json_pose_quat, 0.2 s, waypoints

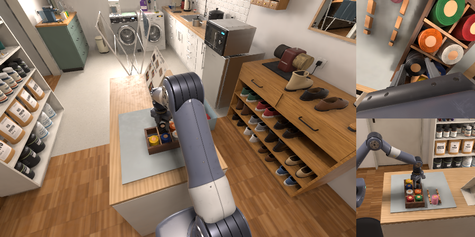R 613 42 99, 0 0 -100, -70 -71 0, 51. Base. Camera 20 130 749, 68 -21 -70, -29 -96 0
{"arm": {"position": [0.613, 0.042, 0.099], "rotation": [0.001, 0.925, -0.380, 0.000], "gripper": 0.051}, "base": [0.000, 0.000, 0.000]}

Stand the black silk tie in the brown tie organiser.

{"arm": {"position": [0.613, 0.042, 0.088], "rotation": [0.000, 0.925, -0.379, 0.001], "gripper": 0.045}}
